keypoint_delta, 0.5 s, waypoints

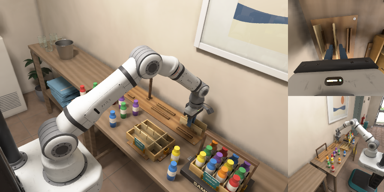R 295 748 817, 0 100 0, -72 0 -69, 20. Base. Camera 793, 3 58 81, 100 -6 0

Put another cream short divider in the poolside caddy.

R501508498486499487515499515
